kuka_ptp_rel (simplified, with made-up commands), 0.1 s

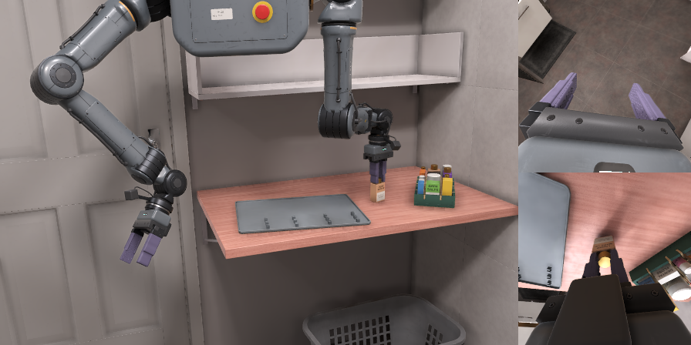R joints -3 -3 20 92 39 -87 -98, 356 -404 83, 0 0 -100, 62 -78 0, 23. L joints -55 32 -37 102 4 -83 -4, -204 271 53, -59 33 -74, 70 67 -26, 94. Torso joints 735. Base. Camera -1241 -125 536, 96 8 -25, 7 -100 -4

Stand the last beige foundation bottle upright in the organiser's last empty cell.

R: PTP_REL {A1 -0.15, A2 0.26, A3 -0.32, A4 0.39, A5 0.13, A6 -0.43, A7 0.19}
R: GRIP(16.9)
